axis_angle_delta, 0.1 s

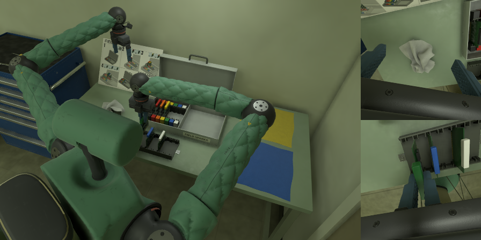R 440 293 1019, 0 0 -100, 41 -91 0, 11. L 605 650 1160, 0 0 -100, 0 -100 0, 110. Base. Camera -92 -423 1835, 55 49 -68, 69 -72 3

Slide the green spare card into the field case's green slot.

right position: 1.7 0.3 2.6; gripper: 0.0
left position: 0.0 0.0 0.0; rotation: 0.67 -0.74 -0.02 0.1
base: 0.0 0.0 0.0
